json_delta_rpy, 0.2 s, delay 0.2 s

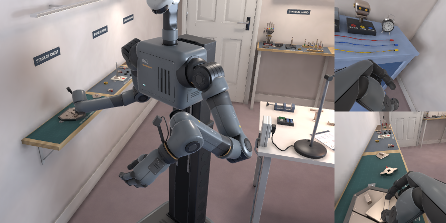R 144 -679 29, 20 -58 -79, -98 -15 -15, 10, tips 18 29 124, 25 65 124, 6 45 63, -14 43 56. L 517 286 306, 3 -82 -57, -90 -27 34, 8, tips 16 -29 123, 25 -63 125, 6 -44 75, -13 -40 67. Base. Camera 959 888 887, -63 -63 -46, -70 71 1

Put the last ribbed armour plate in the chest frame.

{"right": {"position": {"x": 0.0, "y": 0.0, "z": 0.9}, "rotation": {"roll": -0.1, "pitch": 0.2, "yaw": 1.2}, "grip": 0.00}}
